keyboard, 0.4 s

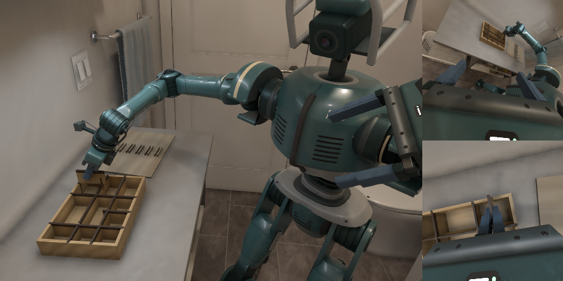R -358 555 742, -50 87 2, 5 0 100, 4. L 201 225 386, -72 59 37, 14 -41 90, 110. Base. Camera 1502, 1 50 87, 100 -3 0

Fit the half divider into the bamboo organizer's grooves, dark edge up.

R> a2 f17 x4
